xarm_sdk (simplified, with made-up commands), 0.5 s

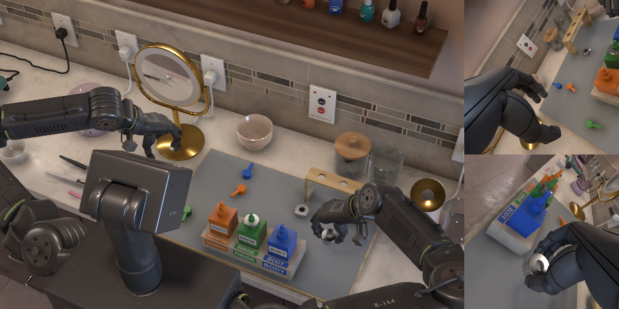R 469 -162 972, 0 0 -100, 7 100 0, 28, tips 13 18 104, 20 59 105, 6 60 105, -8 34 48, -18 35 44. L 424 218 1129, 0 0 -100, -86 50 0, 44, tips 13 -11 105, 20 -67 106, 5 -67 105, -8 -34 56, -18 -33 49. Base. Camera -331 -415 2192, 57 34 -75, 46 -89 -6
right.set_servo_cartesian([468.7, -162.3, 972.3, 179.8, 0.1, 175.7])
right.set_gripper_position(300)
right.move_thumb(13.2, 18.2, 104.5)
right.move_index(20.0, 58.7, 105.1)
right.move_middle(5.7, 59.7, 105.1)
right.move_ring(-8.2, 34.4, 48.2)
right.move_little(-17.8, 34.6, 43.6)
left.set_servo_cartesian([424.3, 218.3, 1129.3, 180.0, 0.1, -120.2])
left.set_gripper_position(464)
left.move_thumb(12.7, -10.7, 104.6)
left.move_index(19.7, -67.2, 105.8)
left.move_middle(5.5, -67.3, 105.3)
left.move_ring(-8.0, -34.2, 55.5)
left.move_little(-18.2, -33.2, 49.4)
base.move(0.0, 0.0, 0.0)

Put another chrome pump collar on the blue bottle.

right.set_servo_cartesian([452.3, -128.7, 1029.4, 179.8, 0.2, 198.9])
right.set_gripper_position(143)
right.move_thumb(14.7, 33.2, 100.6)
right.move_index(19.1, 52.2, 103.9)
right.move_middle(5.4, 52.1, 102.9)
right.move_ring(-8.3, 34.6, 47.5)
right.move_little(-16.9, 34.0, 44.1)
left.set_servo_cartesian([424.2, 218.2, 1129.5, 180.0, 0.0, -120.2])
left.set_gripper_position(467)
left.move_thumb(12.8, -10.2, 104.5)
left.move_index(19.7, -67.1, 105.9)
left.move_ring(-8.0, -34.2, 55.6)
left.move_little(-18.1, -33.2, 49.5)
base.move(0.0, -0.1, 0.0)
